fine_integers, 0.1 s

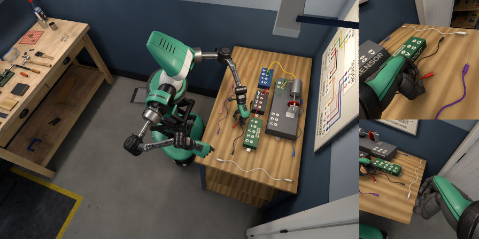R 415 -395 231, 0 35 -94, 100 -8 -3, 9, tips 18 30 106, 18 64 108, 7 43 74, -10 40 66, -22 39 59. L 541 -71 29, -24 -28 -93, -80 60 2, 9, tips 17 -30 106, 18 -64 108, 7 -43 74, -10 -40 66, -22 -39 60. Base. Camera 558 -827 1347, -26 43 -86, 93 34 -11
41467,-39472,23087,-21093,-19328,-3512,871,1786,2987,10610,1798,6400,10784,660,4316,7421,-1025,4029,6574,-2169,3916,5916,54129,-7105,2915,12544,-24895,2081,855,1747,-3007,10615,1757,-6407,10780,665,-4318,7389,-1016,-4038,6622,-2159,-3886,5976,0,0,0

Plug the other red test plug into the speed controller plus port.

41464,-39461,23088,-21087,-19357,-3496,865,1788,2970,10612,1798,6444,10709,660,4319,7434,-1030,4021,6577,-2145,3916,5884,53830,-8328,1290,12551,-24904,2096,875,1752,-2943,10598,1729,-6408,10772,664,-4262,7343,-1023,-4008,6585,-2133,-3889,5980,1,1,0
